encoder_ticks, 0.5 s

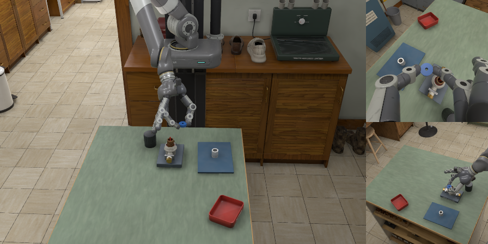R joints 58 35 52 137 -14 -17 65, 587 27 163, 63 33 -71, 47 -88 1, 22, tips 0 -25 175, 30 106 171, 0 21 177, -30 109 170. Torso joints 828. Camera 1872 132 996, -84 -7 -54, -6 100 -2
2708,2447,2642,3606,1889,1860,2790,22,0,-25,175,30,106,171,0,21,177,-30,109,170,828

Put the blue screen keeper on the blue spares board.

2647,2624,2635,3543,1730,1931,2667,7,0,-14,171,30,95,177,0,5,171,-30,108,170,828
